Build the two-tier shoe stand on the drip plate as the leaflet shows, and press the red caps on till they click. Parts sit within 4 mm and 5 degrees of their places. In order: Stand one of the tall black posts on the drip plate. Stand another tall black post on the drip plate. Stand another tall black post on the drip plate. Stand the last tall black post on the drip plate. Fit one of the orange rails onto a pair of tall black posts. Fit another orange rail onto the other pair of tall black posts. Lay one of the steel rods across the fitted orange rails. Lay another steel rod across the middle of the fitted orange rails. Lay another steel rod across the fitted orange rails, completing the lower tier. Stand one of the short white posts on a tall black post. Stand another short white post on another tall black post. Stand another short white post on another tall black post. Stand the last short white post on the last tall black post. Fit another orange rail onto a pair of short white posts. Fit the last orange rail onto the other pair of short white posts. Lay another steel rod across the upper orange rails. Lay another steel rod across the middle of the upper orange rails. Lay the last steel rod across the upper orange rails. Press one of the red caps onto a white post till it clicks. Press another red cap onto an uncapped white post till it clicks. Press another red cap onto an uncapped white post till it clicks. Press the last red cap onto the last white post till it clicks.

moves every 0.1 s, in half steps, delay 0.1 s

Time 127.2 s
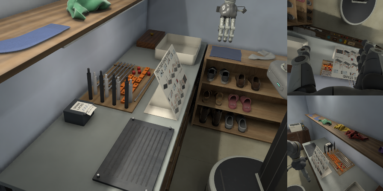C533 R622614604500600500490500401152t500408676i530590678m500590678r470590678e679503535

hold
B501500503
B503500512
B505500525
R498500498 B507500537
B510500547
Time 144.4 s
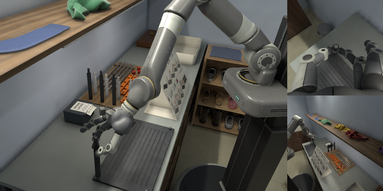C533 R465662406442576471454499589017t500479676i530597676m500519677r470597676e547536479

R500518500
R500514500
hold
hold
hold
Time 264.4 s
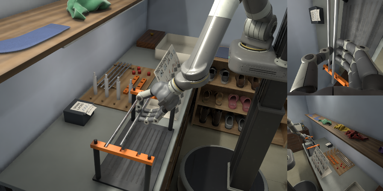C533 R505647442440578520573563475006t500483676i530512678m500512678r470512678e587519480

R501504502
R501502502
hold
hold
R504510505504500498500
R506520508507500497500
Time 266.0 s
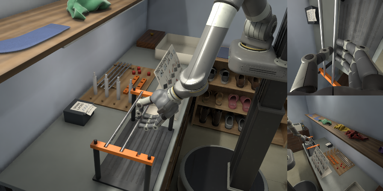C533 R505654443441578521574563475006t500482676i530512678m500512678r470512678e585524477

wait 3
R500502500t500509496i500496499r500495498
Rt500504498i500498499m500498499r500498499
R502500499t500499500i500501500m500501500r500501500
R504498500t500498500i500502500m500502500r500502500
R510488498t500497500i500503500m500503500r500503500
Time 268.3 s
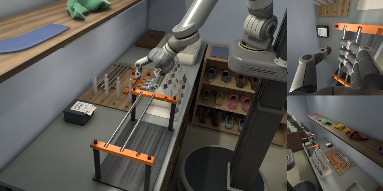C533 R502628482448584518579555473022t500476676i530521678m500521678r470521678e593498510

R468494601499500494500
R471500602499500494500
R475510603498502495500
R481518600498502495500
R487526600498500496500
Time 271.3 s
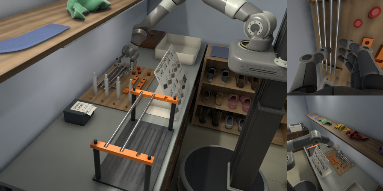C533 R473684612465593512588537470022t500476676i530521678m500521678r470521678e568551593

hold
R497516499t500501500
R496530500t500504499i500499500m500498500r500499500
R494538501t500504500i500497500m500497500r500497500
R492534501t500503499i500499500m500499500r500499500
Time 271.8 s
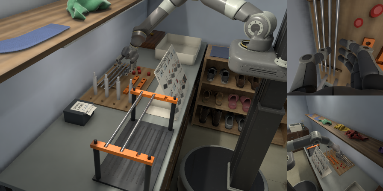C533 R472688612465593512588537470020t500478676i530521678m500521678r470521678e566556593

R494530501t500506498i500497499m500497499r500497499
R494526501t500501500i500499500m500499500r500499500
R495520502t500504499i500498500m500497500r500498500
R496518502t500499502i500499501m500499501
R496516502t500502500i500499500m500499500
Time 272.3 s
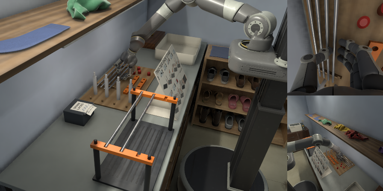C533 R470696613465593512588537470012t500482675i530518678m500517678r470518678e564563593

R498518501t500502500
Rt500498501i500501501r500501501
Rm500503502
Rt500497501i500502502
Rt500496501i500503502r500503502
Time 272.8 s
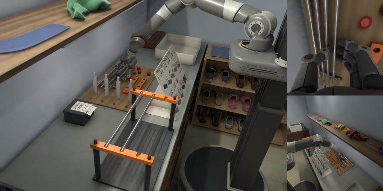C533 R470696613464593512588538470009t500483675i530515677m500515677r470515677e564563593

Rt500498501i500499502m500499502r500499502
R498516501i500497501m500497501r500498501
Ri500497501m500502501r500497501
Rt500501500i500501500m500501500r500501500
Rt500505498i500499499m500499499r500499499
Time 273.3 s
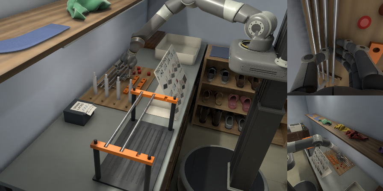C533 R470696613464593512588538471008t500482675i530513678m500513677r470513678e564563593

Rt500509497i500497499m500496499r500497499
R498514501t500510496i500495498m500495498r500496498
R498506501m500495499r500496499
R498496501
R498484501
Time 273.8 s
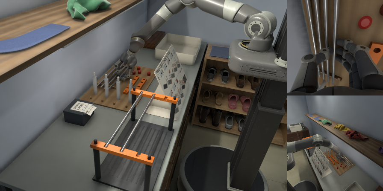C533 R470696613465593512588538470006t500483675i530513677m500513677r470513677e564563593

R499472498
R501462497
R500458500
R500466500
R500478500
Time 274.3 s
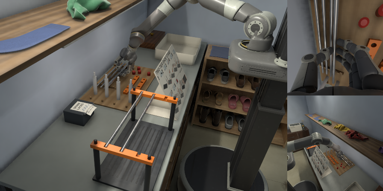C533 R470687613464593512588538471006t500483675i530513677m500513678r470513677e566556593

R501490502
hold
hold
hold
R506486493498498501500
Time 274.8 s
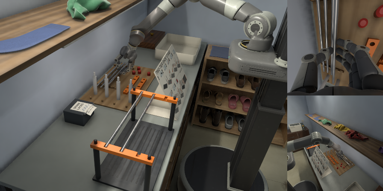C533 R470686613465593512588538470006t500483675i530513677m500513678r470513677e567555593

R514470487
R525452478496498500500
R530438465496498500500
R530426454496498500500
R530422443496498500500
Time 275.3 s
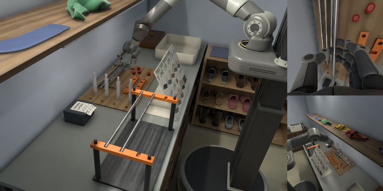C533 R476672605464593509588537471006t500483675i530513677m500513678r470513677e573540592

R522426431496500502500
R517432420
R516440412498500501500t500509497i500496499m500494498r500495498
R515446410499500503500
R517452410502500504500
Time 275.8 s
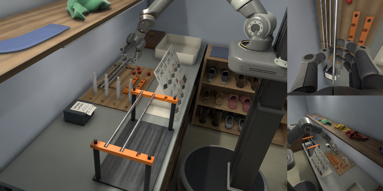C533 R481654584461592507587539470006t500483675i530513678m500513678r470513677e578520579

R518456407503500503500
R518458402503500503500
R516460403503498503500e510452408
R517462405505498502500e512458407
R518464402505500502500
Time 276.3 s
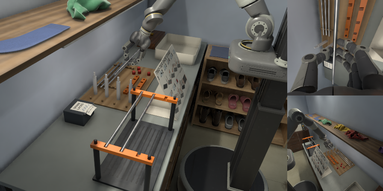C533 R486642558458590511586543473006t500483675i530513678m500513678r470513677e580506554

R520466402505500502500
R518466402505500502500
R517468401505500502500
R519470400503500503500
R520470402504498505500
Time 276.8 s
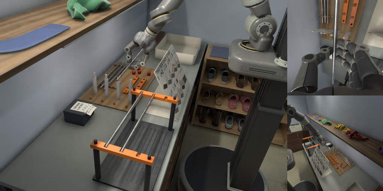C533 R491633530455588514584547474006t500483675i530513678m500513678r470513677e587499534

R522474401506498504500
R521478399506500504500
R521482399i500494498m500493497r500495498
R526484399502500504500
R531488401502500505500
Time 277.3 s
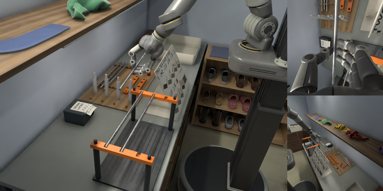C533 R498627503452586518583551477006t500483675i530513678m500513678r470513677e592496521

R533494400504500505500
R532498399502502505500
R532502399502502505500
R533504400502500505500
R534510402501500506500
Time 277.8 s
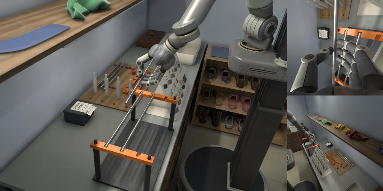C533 R507627475448583521580556478006t500483675i530512678m500513677r470513677e593499507

R534514402499500507500
R534520402499500507500
R532526405499502507500
R531538412498502505500
R528546420498500505500
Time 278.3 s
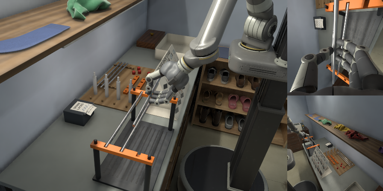C533 R515634449443579521576561476006t500483675i530512678m500513677r470513677e592507491

R523552438498498505500
R516552456497500503500
R507544477
R503534492
R501520497
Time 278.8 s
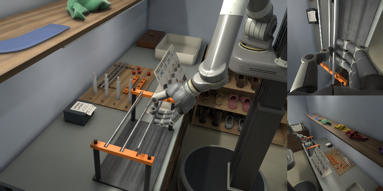C533 R519646438441578520574562475006t500483675i530512678m500513677r470513677e590516480

R502510499
hold
hold
hold
hold
R502510505503502501500
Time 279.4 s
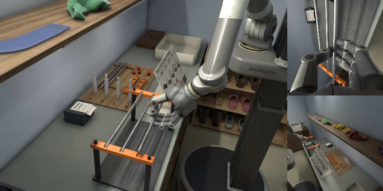C533 R519648438441578520574562475006t500483675i530512678m500513677r470513677e589517480

R504520509504502500500
R504524505504502500500
R500518500
R499512494
R498504490
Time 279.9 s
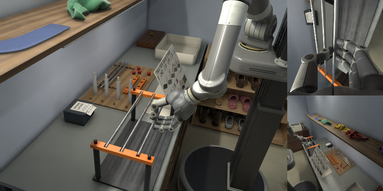C533 R519653439441577523574563476006t500483675i530512678m500513677r470513677e588521477

R499504492498500501500
R499506498
R502508504496500502500
R502510504
hold
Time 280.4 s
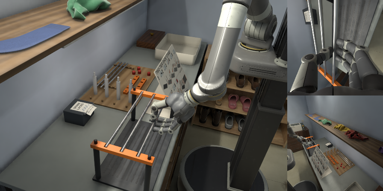C533 R519654438440577521573563474006t500483675i530512678m500512677r470513677e588522476

hold
hold
Rt500505498i500498499m500497498r500498499
R503502501t500501500i500500501m500500501r500500501
R503500501t500499500i500502500m500502500r500502500
R504498500t500498500i500503500m500503500r500503500
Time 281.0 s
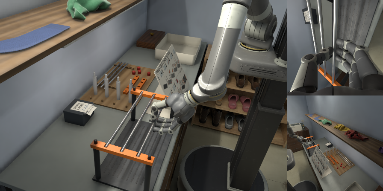C533 R519654438440577521573564474008t500482676i530513678m500513678r470513678e588522476

R510490498t500496500i500504500m500504500r500504500
R517478495t500495500i500507500m500506500r500505500
R524468494i500506500m500506500r500505500
R525466493t500498500i500505500r500504500
R517476495m500503501r500503501
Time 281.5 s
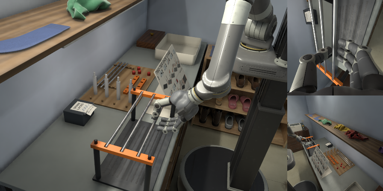C533 R524649437440577521573563474019t500477676i530519678m500519677r470519677e592517477

R507490497500500500500
hold
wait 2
Rt500499500i500501500r500501500
Rt500490504i500515504m500510503r500515504
Rt500467507i500547505m500532506r500547505
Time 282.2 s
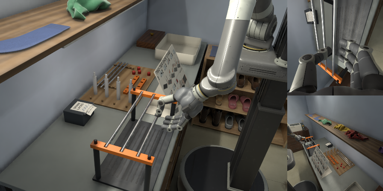C533 R525647436440577521573563474022t500476676i530522678m500522678r470522678e592516478

Rt500445504i500578494m500554503r500577493
Rt500445498i500583478m500557496r500583477
Rt500456493i500559474m500540493r500559475
Rr500531482
Ri500513490r500512491
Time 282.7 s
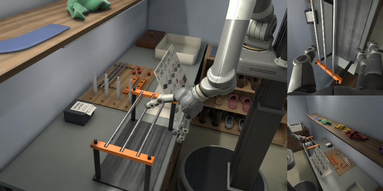C533 R525647436440577521573563474148t500415679i530617663m500586679r470618663e592517478

Rt500495498
R499498503t500502499m500496500r500502498
R497492508496504500500t500511499m500487500
R492484517490508502500
R483474527484514503500t500510499m500489500
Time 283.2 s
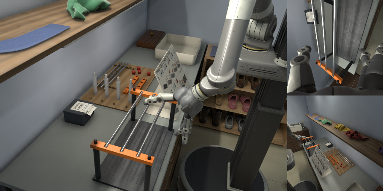C533 R525646437440578520572563471142t500415677i530625657m500581678r470623659e593515480

R477468536479518503500t500508500m500489500
R473462543476522504500t500508500m500488500
R472460545474524505500t500507500m500488500
R472460545473524503500t500507500m500488500
R474464546473526503500t500507500m500488500
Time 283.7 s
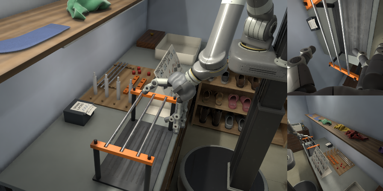C533 R518637447441579515562556445113t500427676i530625657m500564678r470622659e594505492

R474468546473526503500t500508500m500488500
R476472545473526503500t500509500m500488500
R478474545472524501500t500509500m500488500
R478476545472524501500t500509500m500488500
R480480544474526500500t500510500m500488500
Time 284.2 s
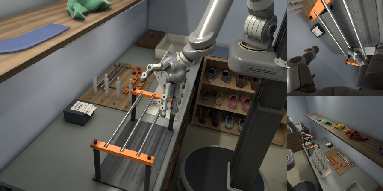C533 R511628460442581507544539419085t500438676i530625657m500546678r470622659e597498504

R482484543474526500500t500510500m500488500
R482486543473526499500t500510500m500490500
R484488544473526499500t500511500m500495500
R484492544473526499500t500511500m500496500
R484492542473526499500t500512500m500498500
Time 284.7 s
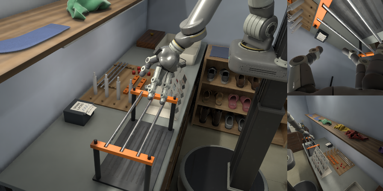C533 R506625471443582501521516403057t500451676i530625657m500532678r470622659e599495512

R485494541473526499500t500512500
R488496542473526499500t500501499m500498499
R488496542473526499500t500503499i500498501m500494499r500501499
R488498542474524496500t500504499i500499500m500501500r500502498
R486500543474524496500t500505500m500502501
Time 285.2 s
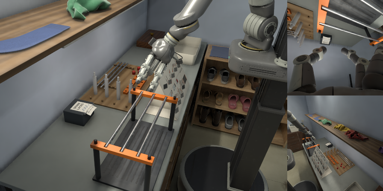C533 R503623483444582494496490401044t500461676i530623658m500528677r470622660e600493518

R486500543474526496500t500505500i500502499r500503497
R490502542473526494500t500501500m500499500
R490502542473526494500t500504499i500498502m500492498r500501499
R490502542473526494500t500502500i500499501m500500499r500505496
R489504540473526494500m500502500
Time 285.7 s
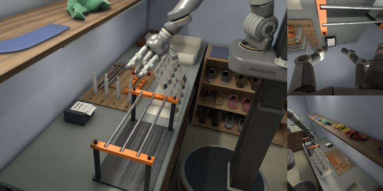C533 R499624494445583487471466410037t500466675i530624658m500526677r470621661e599492526

R489504540475524493500r500504496
R491506539477524493500r500501499
R492506541475524493500
R494506536477522493500
R492506536477522493500
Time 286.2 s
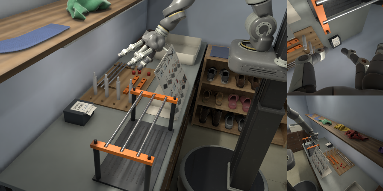C533 R497625505446582480449450430039t500467676i530624657m500530678r470625657e595494542

R492508541474524492500e489516570
R493510543474526490500
R491510543471528489500
R491510545474526490500
R493510543474526490500
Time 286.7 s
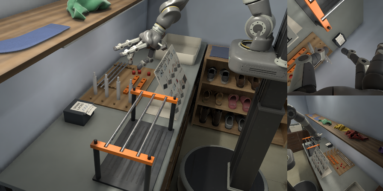C533 R494627515448581474430442457039t500467676i530624657m500530678r470625657e593500562

R494512540474526490500
R493514543475524489500
R494514542475524487500
R494514542475524487500
R496518541477524486500
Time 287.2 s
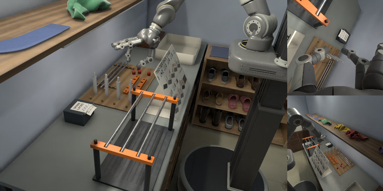C533 R493630527450580467417445490039t500467676i530624657m500530678r470625657e594509582

R496520541477524486500
R494520542475526487500
R499522542474526485500
R499526542476524484500
R500528539478524484500
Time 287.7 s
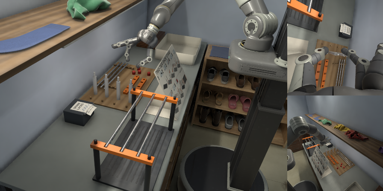C533 R492636538452578460412458523039t500467676i530624657m500530678r470625657e596522598

R502532539478524484500
R504534540476524484500
R507538541476524484500
R509544535478524484500
R510550528478524484500
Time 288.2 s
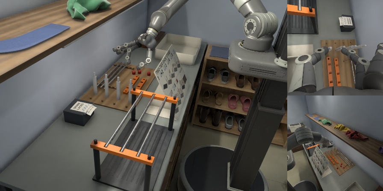C533 R493646549454576453416480550039t500467676i530624657m500530678r470625657e598535609

R512558523478522485500
R515562515482520488500
R517564499486516493500
R514558487492512497500
R506544484497508499500
